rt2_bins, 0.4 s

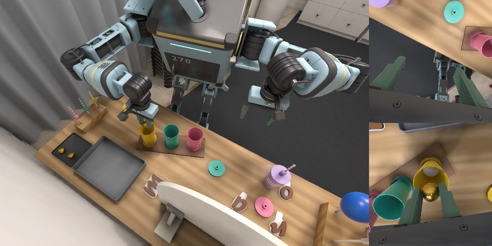R 453 -99 164, 3 0 -100, -15 -99 0, 28. L 388 300 292, 0 0 -100, 0 -100 0, 80. Base. Camera 814 147 814, -53 -12 -84, -28 96 4

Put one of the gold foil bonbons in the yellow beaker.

0 127 127 105 128 133 128 194 128 128 128 128 128 128 70 128 128 128
